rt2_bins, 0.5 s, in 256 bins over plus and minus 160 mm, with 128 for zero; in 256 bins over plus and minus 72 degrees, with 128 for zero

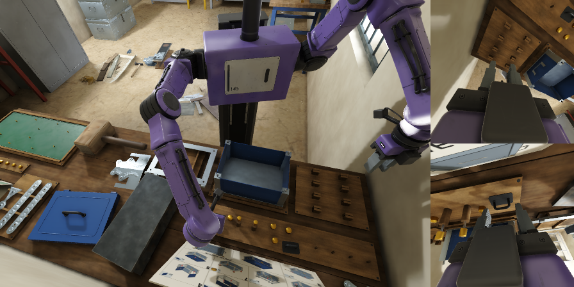R 554 -187 44, -40 14 -90, -33 -94 0, 56. L 520 300 241, 0 0 -100, 0 -100 0, 30. Base. Camera 797 -169 765, -62 2 -78, 8 100 -4

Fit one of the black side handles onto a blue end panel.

0 128 128 120 128 128 128 103 128 128 128 128 128 128 175 128 128 128
